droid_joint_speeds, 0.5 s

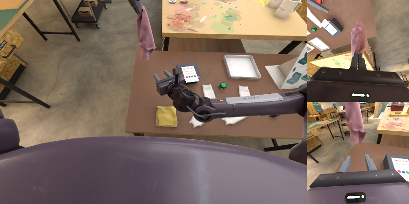R joints 69 45 -116 122 36 -50 62, 505 -15 183, 84 40 -36, 43 -90 0, 43. L joints 114 27 -95 73 -74 13 112, 652 89 390, 38 -27 -88, 49 87 -6, 2. Torso joints 746. Base. Camera 119 3 657, 45 2 -89, 5 -100 0

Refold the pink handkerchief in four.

[-0.01, -0.19, 0.03, -0.05, 0.20, -0.26, -0.11, 0.60, 0.02, -0.04, -0.02, -0.01, 0.00, -0.01, 0.60, 1.00, 0.000, 0.000, 0.000, 0.000]
